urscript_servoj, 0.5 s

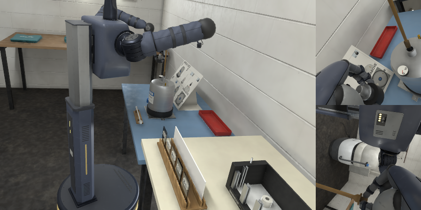R joints 113 28 -110 85 -3 77 18, 450 29 1220, 1 86 -51, -100 1 0, 0, tips 16 36 124, 16 56 126, 7 45 63, -10 43 56, -22 42 51. L joints 116 56 -123 109 107 -39 -11, 518 187 1058, 0 0 -100, -57 82 0, 34, tips 15 -22 124, 24 -71 125, 6 -71 125, -10 -42 56, -22 -42 51. Torso joints 750. Base. Camera -510 -1206 1502, 55 72 -42, 82 -56 10
servoj([1.9696, 0.4973, -1.9187, 1.4912, -0.0454, 1.3374, 0.3192]) # right
rq_move(255) # right
set_thumb([0.016, 0.036, 0.124]) # right
set_index([0.016, 0.056, 0.126]) # right
set_middle([0.007, 0.045, 0.063]) # right
set_ring([-0.010, 0.043, 0.056]) # right
set_little([-0.022, 0.042, 0.051]) # right
servoj([2.0195, 0.9797, -2.1386, 1.9037, 1.8694, -0.6792, -0.1970]) # left
rq_move(164) # left
set_thumb([0.015, -0.022, 0.124]) # left
set_index([0.024, -0.071, 0.125]) # left
set_middle([0.006, -0.071, 0.125]) # left
set_ring([-0.010, -0.042, 0.056]) # left
set_little([-0.022, -0.042, 0.051]) # left
set_torso([0.750])
set_base([0.000, 0.000, 0.0000])

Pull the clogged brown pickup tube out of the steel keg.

servoj([1.9976, 0.5274, -1.9068, 1.4879, -0.1121, 1.7023, 0.2423]) # right
set_thumb([0.018, 0.054, 0.118]) # right
set_index([0.019, 0.039, 0.119]) # right
set_middle([0.007, 0.045, 0.062]) # right
set_ring([-0.011, 0.043, 0.056]) # right
servoj([2.0211, 0.9821, -2.1387, 1.9060, 1.8692, -0.6803, -0.1970]) # left
rq_move(203) # left
set_thumb([0.016, -0.044, 0.118]) # left
set_index([0.022, -0.058, 0.122]) # left
set_middle([0.006, -0.060, 0.121]) # left
set_ring([-0.011, -0.043, 0.056]) # left
